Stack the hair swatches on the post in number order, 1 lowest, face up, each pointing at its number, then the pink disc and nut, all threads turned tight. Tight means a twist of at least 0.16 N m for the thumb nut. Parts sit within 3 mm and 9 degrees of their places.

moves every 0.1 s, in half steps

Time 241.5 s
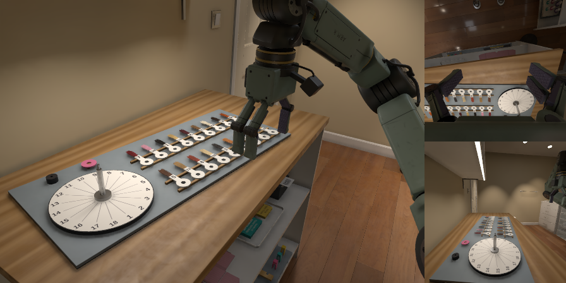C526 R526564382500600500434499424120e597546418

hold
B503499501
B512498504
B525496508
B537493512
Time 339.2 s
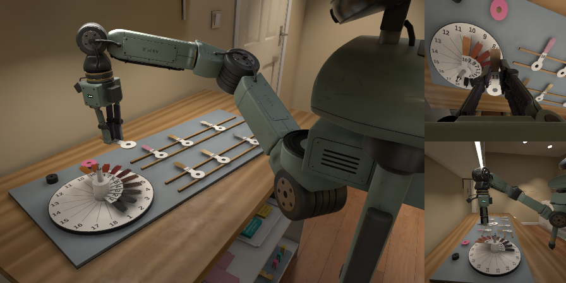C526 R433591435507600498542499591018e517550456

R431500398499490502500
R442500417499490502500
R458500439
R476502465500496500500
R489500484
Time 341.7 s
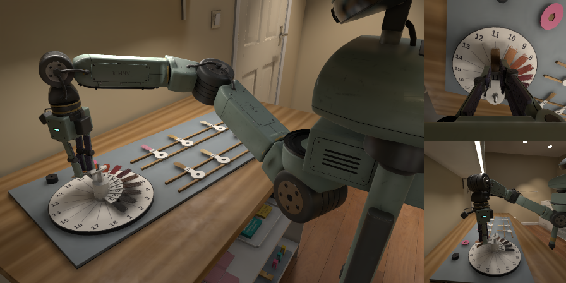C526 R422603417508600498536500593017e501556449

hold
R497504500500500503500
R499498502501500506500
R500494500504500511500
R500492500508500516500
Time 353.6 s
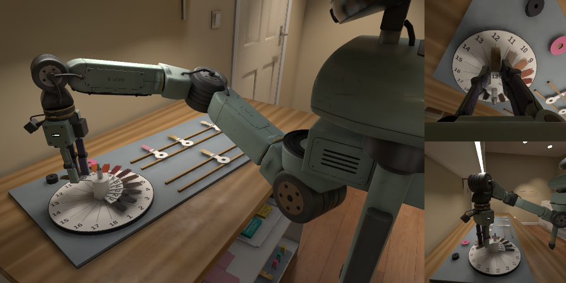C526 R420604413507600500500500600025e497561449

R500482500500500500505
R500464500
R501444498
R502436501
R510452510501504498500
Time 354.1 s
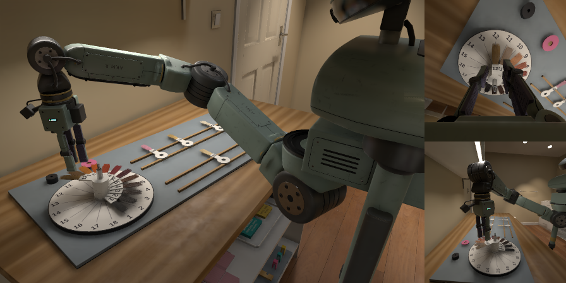C526 R420593413507600500500500600030e497556446

R523478520501506498500e519496512
R544494541500508500500
R567500560500512500500
R584500575500514500500
R595500584498514499500
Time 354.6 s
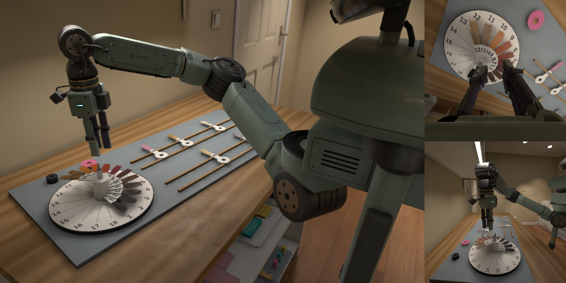C526 R434590426506600500509500600030e512555456

R600500587498514499500
R600500587500516497500
R601500588500516497500
R601500588500516497500
R600502587500514497500e612496511
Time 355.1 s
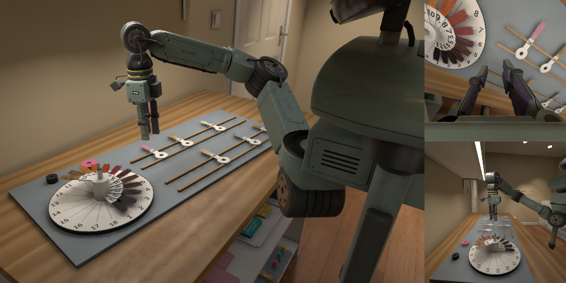C526 R458590447506600498522500598030e541557466

R602504591501514498500e614490501
R600506587500514500500e604502498
R600512587498516499500
R600518590500516497500e593512490
R598524589501514498500e590496477
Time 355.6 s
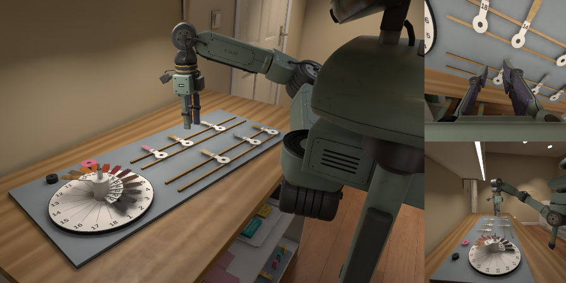C526 R488593473506600497537501593030e570558466

R598526586501514498500e584500475
R601526588501516498500
R598528589500514500500
R600528587500514500500e556502475
R600528587501514498500e548492473
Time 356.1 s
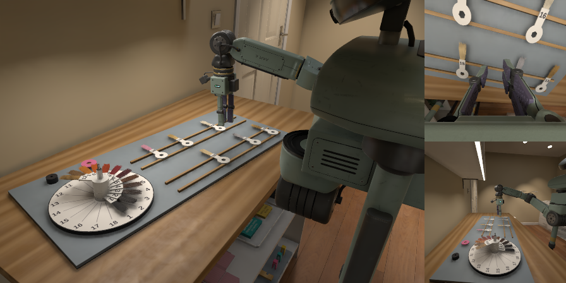C526 R512600495505600496548501588030e590561460

R598526586501516498500
R597526588501516498500
R595526586503514500500
R587524578503514500500
R575522566501514498500
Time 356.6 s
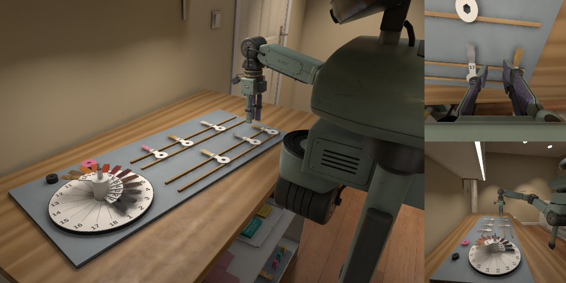C526 R541607520505600495561501579030e597565457

R552516547501510498500
R528508529
R512502514503502500500
hold
hold
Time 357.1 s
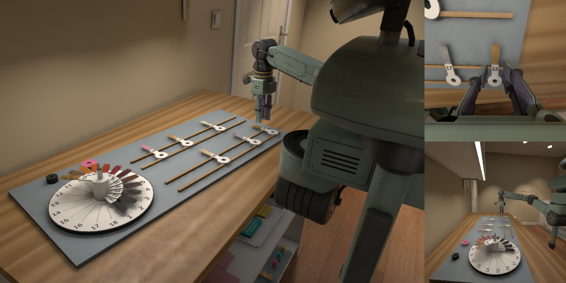C526 R550610528505600496565500576030e597566458

hold
hold
R499510502500502500500
R498520503
R499530502
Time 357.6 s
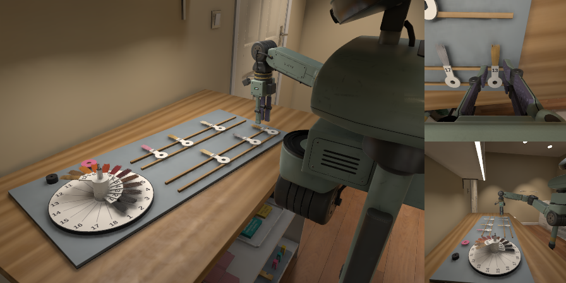C526 R549611528505600496566500575030e597567458

R500532500500502500500
R503528500
R501522498
R500512500
R500504500500500500487
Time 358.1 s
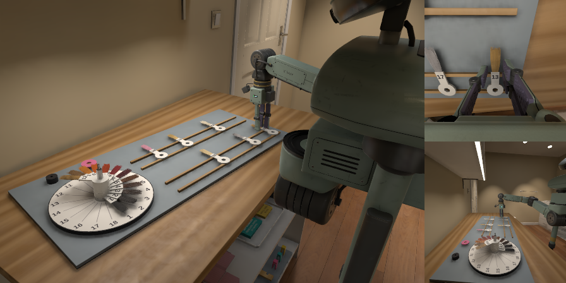C526 R549618528505600495566500575030e599570458

hold
hold
hold
hold
hold
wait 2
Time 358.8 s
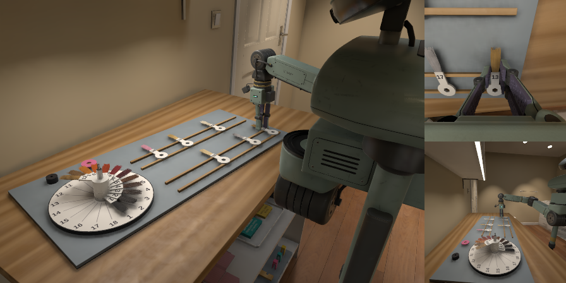C526 R549618528505600495566500575018e599570458

R497484498500498500500
R490462493
R475430476500492500500
R455406456500486500500
R429398434500482500500
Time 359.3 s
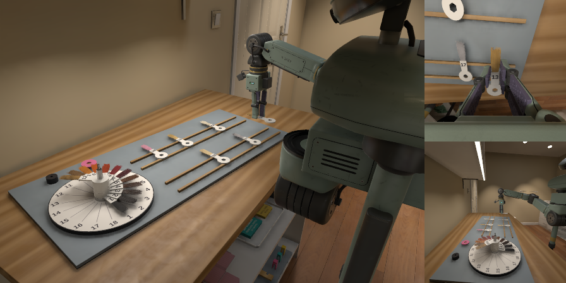C526 R544604523505600496562500579018e597563457

R411412418498478499500
R400440410498476499500
R400472407500478500500
R395490404499478502500e468498516
R395498404497476500500e458506523
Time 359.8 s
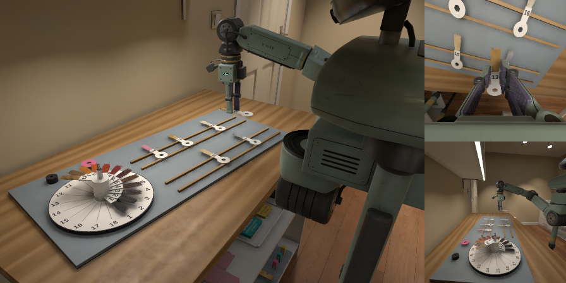C526 R516590496507600498542499591018e590555457

R395502404497476500500
R394502401497476500500
R396500402499478502500
R395500404499476502500
R397502408499478502500e412498521
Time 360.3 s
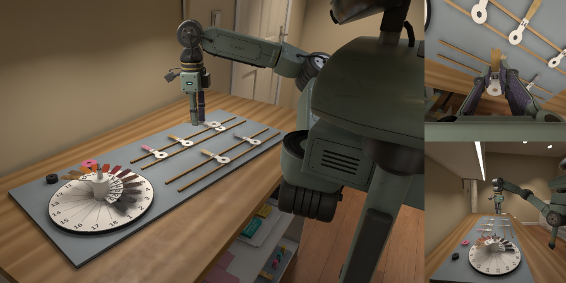C526 R487591470507600499521499598018e572552462

R396502405499478502500e403502520
R396500405499476502500
R396500405499476502500
R395500404499478502500
R398502406499478502500
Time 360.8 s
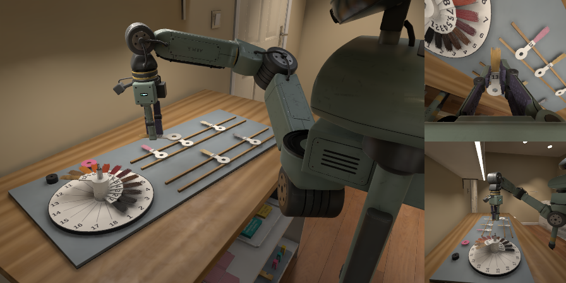C526 R459591444507600500500500600018e544550464

R397500408499476502500
R397500408500476500500
R395500404502478501500
R400502407500478503500
R406500415499478502500
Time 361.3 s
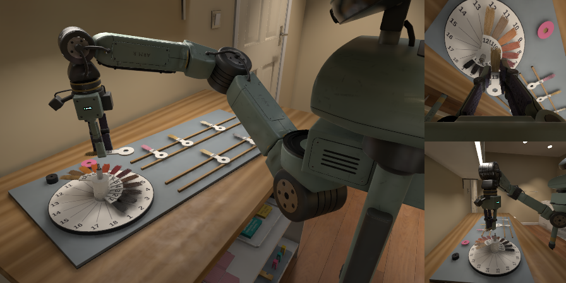C526 R435591421508600502480500598018e512549452

R418500426499478502500
R444502451500484503500
R466502472500490503500
R483500490
hold
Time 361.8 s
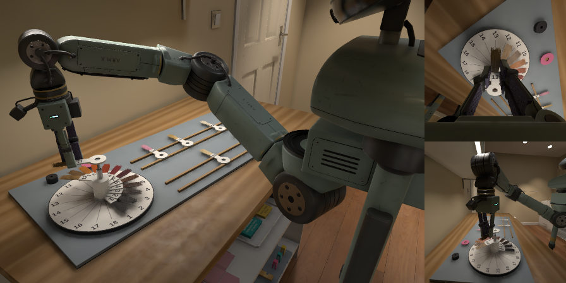C526 R421591408507600503468500595018e497550442

hold
hold
hold
R500510500499500502494
R498518499499498502500
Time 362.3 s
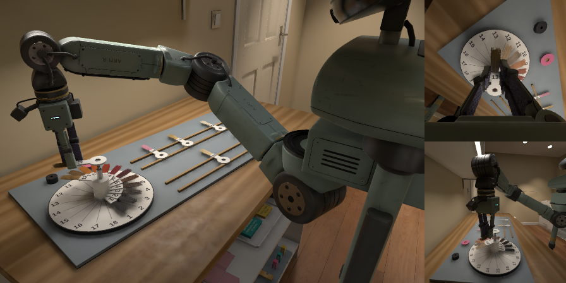C526 R421591408506600502468500595018e497551443

R498522499500498500494
R500522500
R500520500
R500516500
R500518500
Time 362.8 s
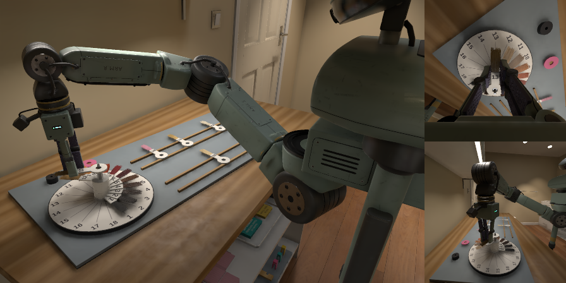C526 R421597408506600503467500594017e497553444

R500520500
R500522500
R500522500
R500518500
R500512500
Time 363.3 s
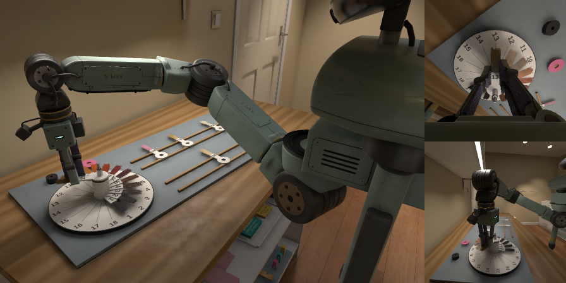C526 R421603408506600503467500594017e497555446

hold
hold
hold
R500500500500500500510
R500500500500500500508
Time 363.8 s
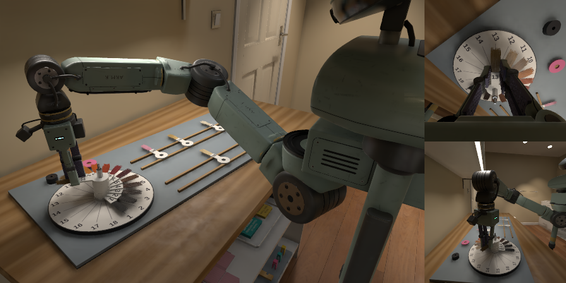C526 R421603408506600503467500594021e497555446

hold
hold
hold
hold
R500482500500500500505
R500464500
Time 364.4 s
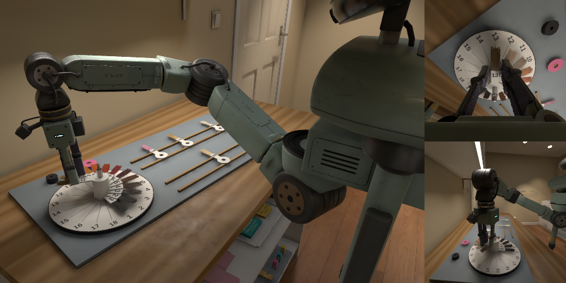C526 R421602408506600503467500594026e497555445

R502446504500502500500
R506442509500504500500
R515458526500512500500
R528482549500520500500
R541496578500528500500
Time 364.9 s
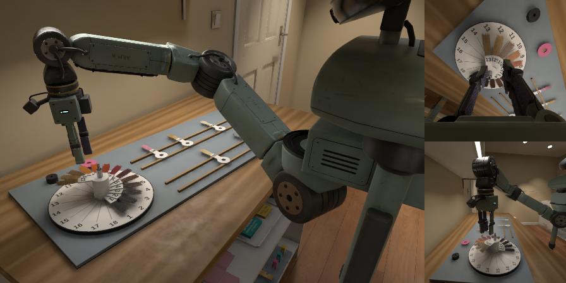C526 R424590414506600502475500597030e502550446

R554500598500532500500
R561500606498534499500
R563500610498536499500
R562506611501536498500
R563512612501534498500
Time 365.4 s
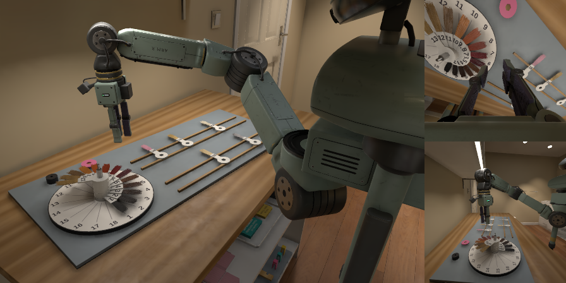C526 R442591446506600499511500599030e523549458

R562520611501534498500
R560530610501534498500
R562540614500536500500
R562542611500534500500
R563542610501534498500
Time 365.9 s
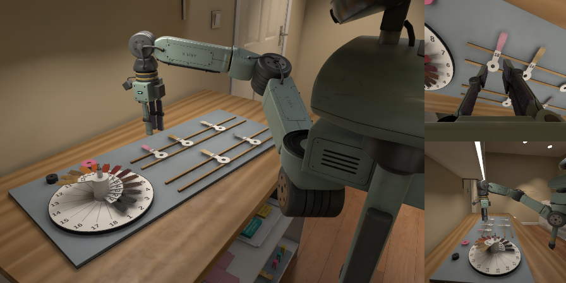C526 R458600476506600497542500591030e541554465

R563544610501536498500
R556540599500534500500
R548534586500532500500
R534524561503524500500
R519514534503514500500
